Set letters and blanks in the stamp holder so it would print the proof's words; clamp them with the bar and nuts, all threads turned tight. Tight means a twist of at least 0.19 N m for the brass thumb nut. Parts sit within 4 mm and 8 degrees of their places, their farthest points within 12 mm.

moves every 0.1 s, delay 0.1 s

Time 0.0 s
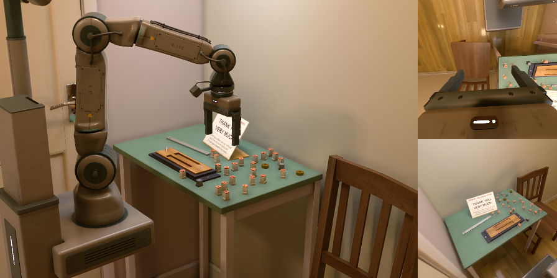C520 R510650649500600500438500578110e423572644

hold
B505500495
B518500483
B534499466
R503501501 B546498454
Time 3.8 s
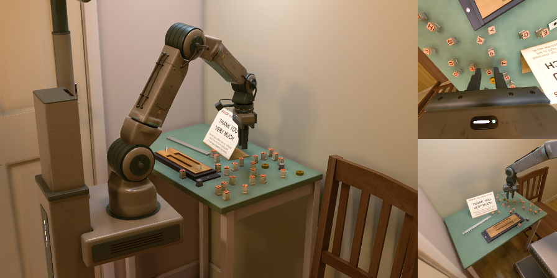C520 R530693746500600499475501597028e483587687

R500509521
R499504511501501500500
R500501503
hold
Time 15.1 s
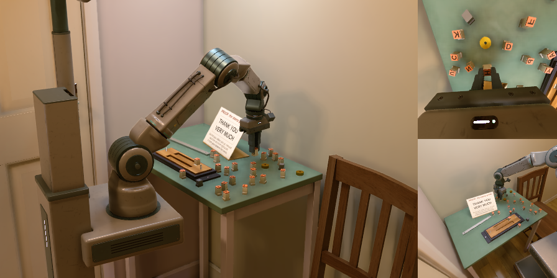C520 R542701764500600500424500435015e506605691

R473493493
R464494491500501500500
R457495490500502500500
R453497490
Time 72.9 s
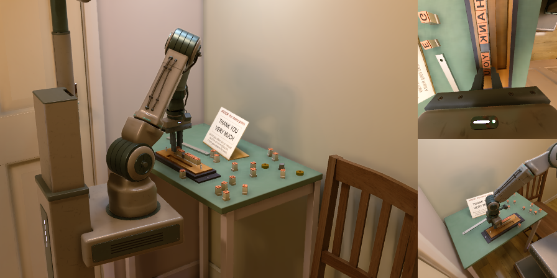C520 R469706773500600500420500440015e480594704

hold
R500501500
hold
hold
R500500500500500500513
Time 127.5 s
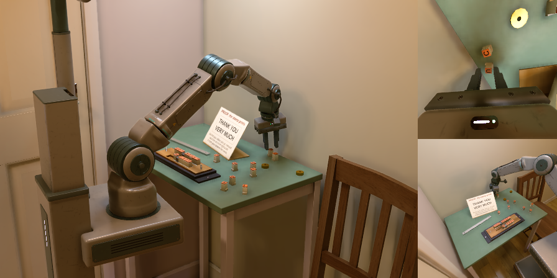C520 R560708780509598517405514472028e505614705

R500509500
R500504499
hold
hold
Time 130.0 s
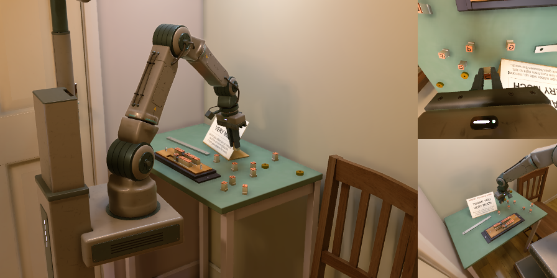C520 R521698761516599503442507581015e472588701

R446500503502545501500
R446500504502545501500
R446501504502545501500
R446501505501544500500
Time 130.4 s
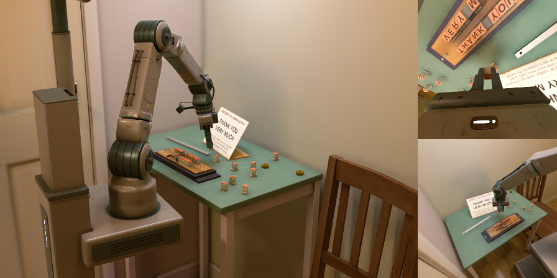C520 R498698762514599495505504600015e457585703

R446501504501544500500
R449501502502542499500
R454501500502538499500
R465501498501529499500
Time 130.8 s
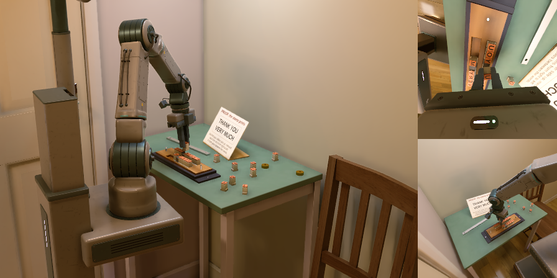C520 R475698763510599490563501578015e445585704

R476501497501520500500
R488500498501511500500
hold
hold
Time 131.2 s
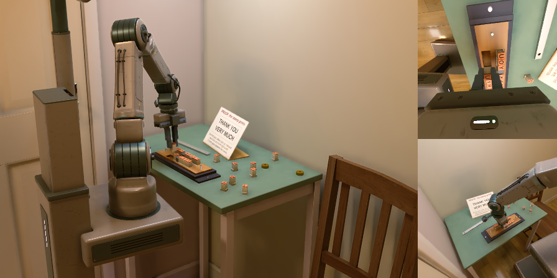C520 R466699762508599489581500559015e439584703

hold
R501506500500499500500
R501511499500498500500
R501514499500498500500
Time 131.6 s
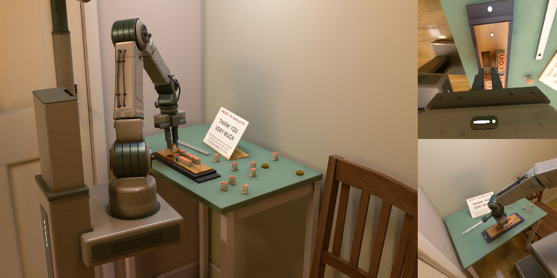C520 R467700762508599489580500560015e439585704

R500514499
R501512499
R501509499
R501506499
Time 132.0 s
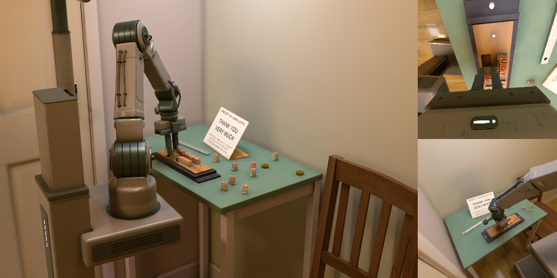C520 R467706762508599489579500561015e439586707

R500505499
R501503499
R501501499
hold
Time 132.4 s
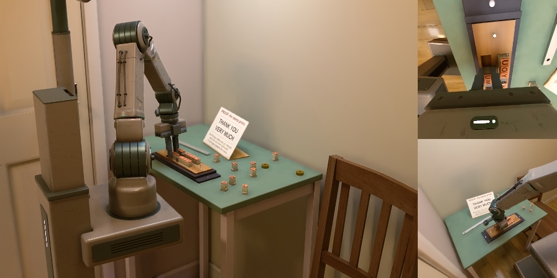C520 R467708761508599489579500561015e440587708

R500500499
hold
hold
R500500500500500500513
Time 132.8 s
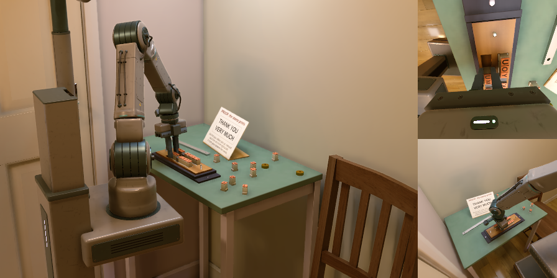C520 R467708761508599489579500561015e440587708

hold
hold
hold
R500499500
R500495500
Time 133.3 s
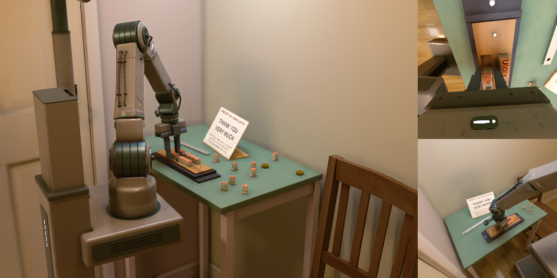C520 R467708761508599489579500561028e440587708

R500490500
R500486500
R501485500501500501500
R508490500
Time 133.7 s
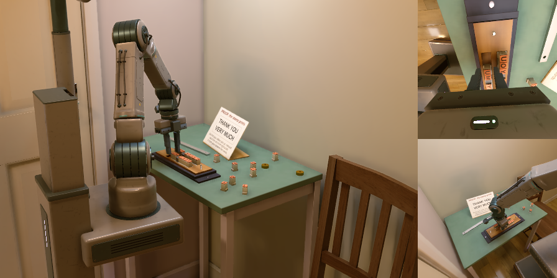C520 R467703761508599489579500561028e440586706

R518495500501501501500
R530498501502501501500
R541498501502502501500
R548497499501502501500
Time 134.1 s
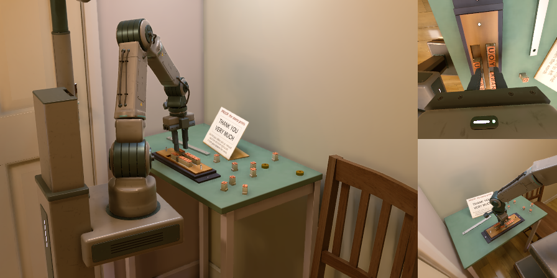C520 R477701762507599492580500560028e443585705

R552498499501502501500
R553498498502502501500
R553498497502502501500
R553499497501502501500
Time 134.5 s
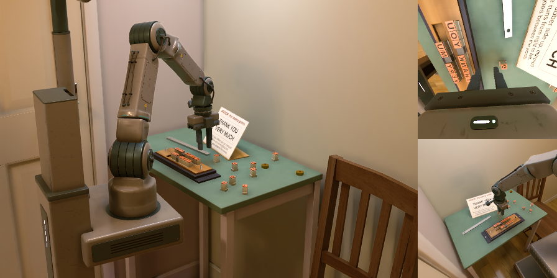C520 R499700761504600494582500558028e453587707

R553500498501502500500
R553500499502502500500
R553500500502502501500
R554501502501502501500
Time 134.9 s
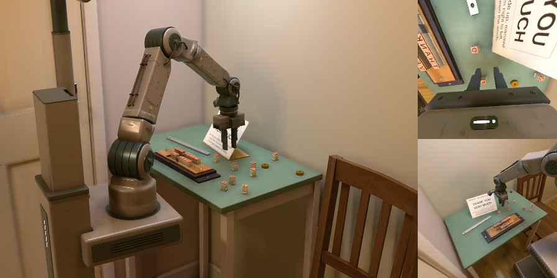C520 R522700760503600495583500555028e465592711

R553503505501502500500
R552503507502502500500
R551504510502502500500
R548504512502502501500
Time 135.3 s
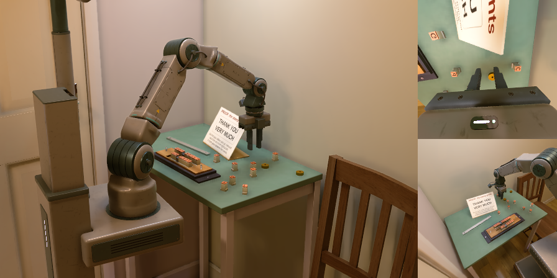C520 R545701763501600497585500552028e479602715

R542504514502502501500
R533503511
R522503509501501500500
R510501505
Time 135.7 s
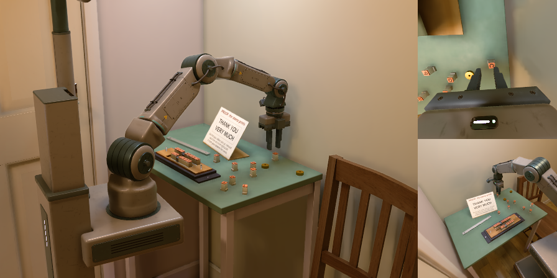C520 R561703768500600499586501550028e492615719

R503500502
hold
hold
R500506500501498500500
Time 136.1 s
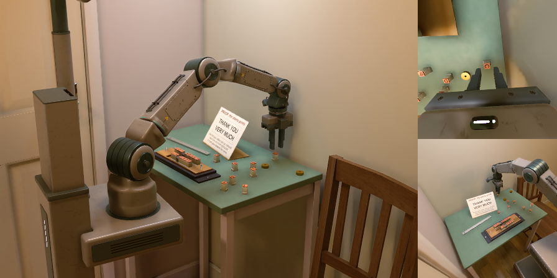C520 R563703769500600499587500550028e494618719

R500512500501496500500
R500517499500497500500
R500518499500498500500
R500514500
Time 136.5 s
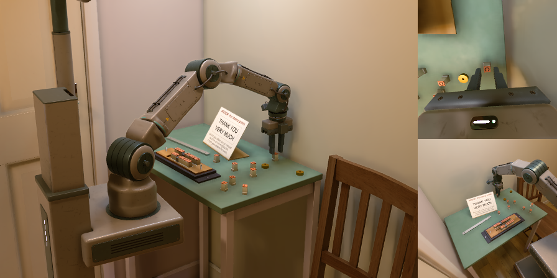C520 R563709769500600500585500553028e495619720

R501510500
hold
R500501499
hold
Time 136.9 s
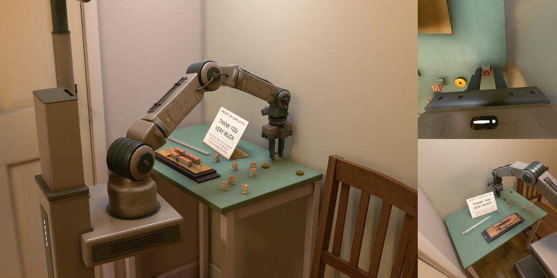C520 R563712769500600500584500554028e496621720

hold
R500500500500500500484
hold
R500500500
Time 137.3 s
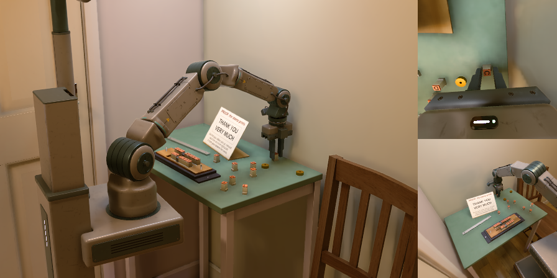C520 R563712769500600500584500554015e496621720

hold
R500499500
R500492500
R500483500
R500476500
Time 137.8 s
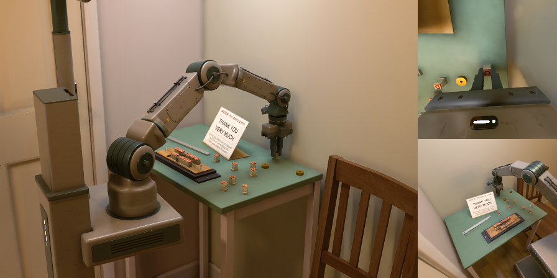C520 R563710769500600500584500554015e496620720

R499474499500499500500
R493479497500493500500
R485487494500485500500
R475488492500474500500
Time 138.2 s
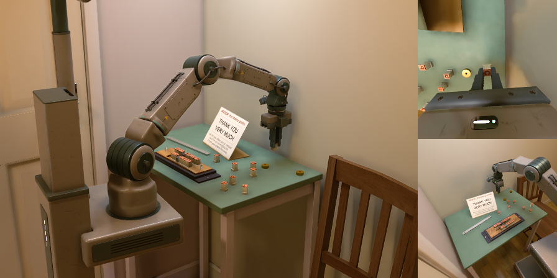C520 R561701768500600500580500560015e494615718

R466485490499466500500
R458483489499460500500
R454484491500456500500
R452486493500455500500
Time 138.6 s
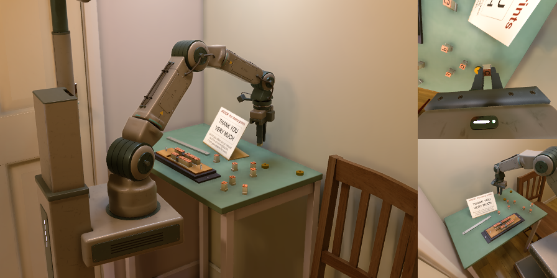C520 R546694764500600500539500592015e485602711

R451488495500455500500
R450491497499454501500
R450493499499454501500
R450496501500455500500
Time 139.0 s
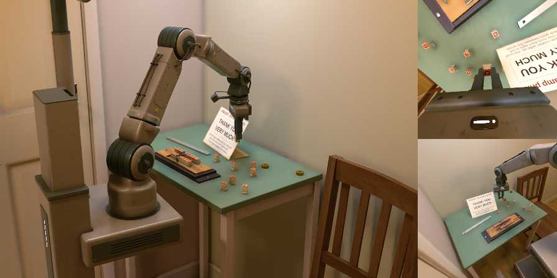C520 R524690762500600500472500596015e476590702

R450498503500455500500
R450501504499455500500
R450504504499455501500
R450506504500455501500
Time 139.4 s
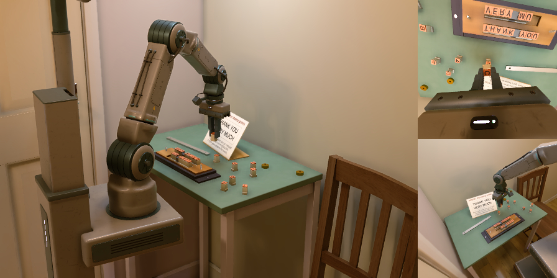C520 R502689763501600500418500557015e469584696

R451508504500455500500
R451510504500455500500
R452512504499455500500
R456513503500458500500
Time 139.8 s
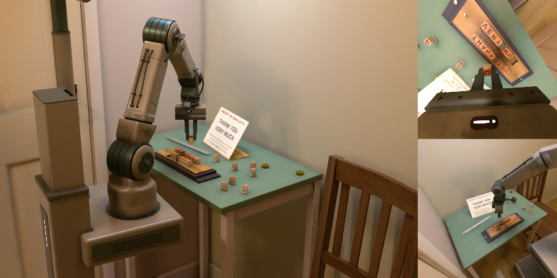C520 R481693765500600500400500493015e464583695

R460513501500462501500
R469511500500471501500
R479508500500480500500
R490504500500490500500
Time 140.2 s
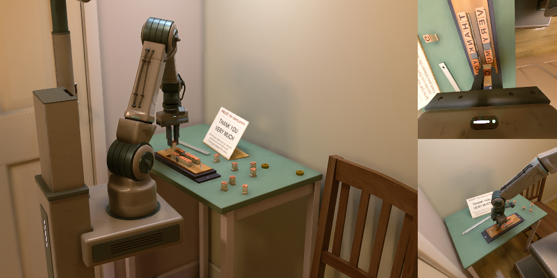C520 R465698766500600500416500445015e463583696

R497501499
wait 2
R500500500500500500500
hold
R500502500
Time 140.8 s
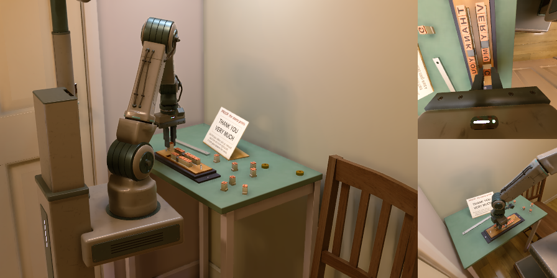C520 R464699765500600500420500440015e463583697

R500507500500499500500
R501512500
R501514499500499500500
R501513499
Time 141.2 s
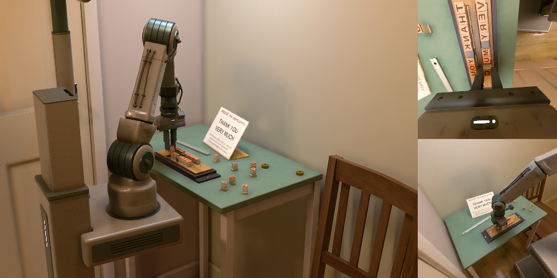C520 R464702765500600500420500440015e463584699

R500511499
R500508499
R501506499
R501504499
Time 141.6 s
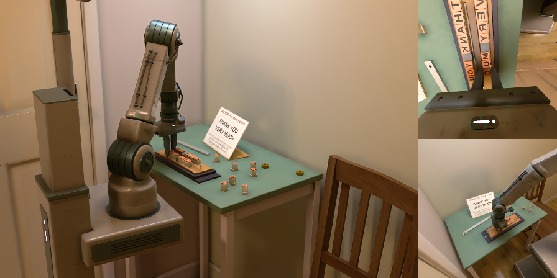C520 R464707765500600500421500439015e464586701

R501502498
hold
hold
hold
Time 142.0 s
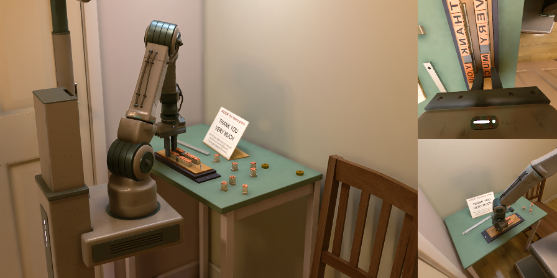C520 R464708765500600500421500439015e465586702

R500500500500500500513
hold
hold
hold
R500494499
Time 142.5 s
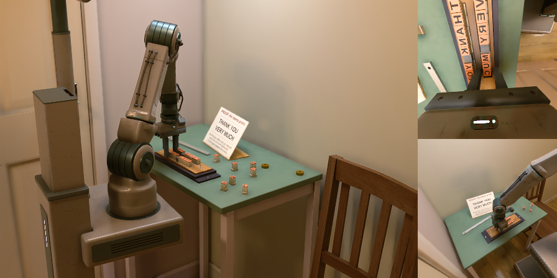C520 R464708765500600500421500439028e465586702

R500484499
R503481496500502500500
R508487490500506500500
R516494481500512500500
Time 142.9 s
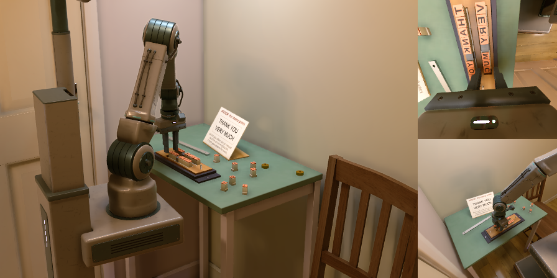C520 R465702764500600500420500440028e464584698

R524497471500517500500
R529497463500521500500
R532498459500524500500
R534498457500526500500
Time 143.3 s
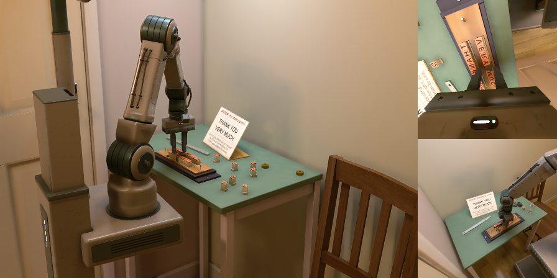C520 R474700752500600500408500460028e463580689

R535499456500526500500
R535500456500525500500
R534500457500525500500
R534501457499526500500
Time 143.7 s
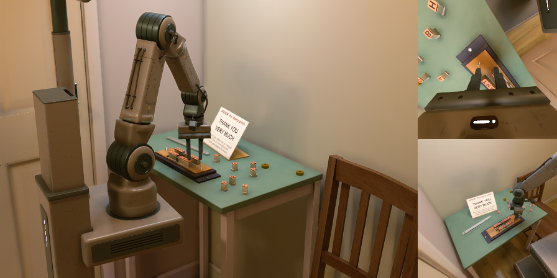C520 R489700734500600501400500498028e462577679

R534502457499526500500
R534503459500525500500
R531504461500523500500
R526505467500519500500
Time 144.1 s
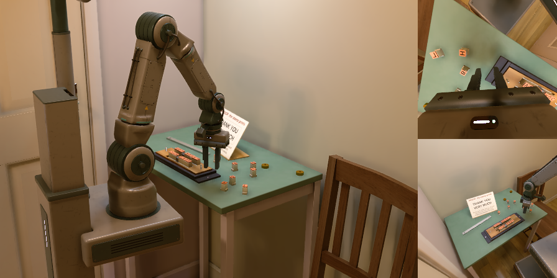C520 R506701713500600500408500540028e464576672

R519506476500514500500
R512505486499508500500
hold
R501500499
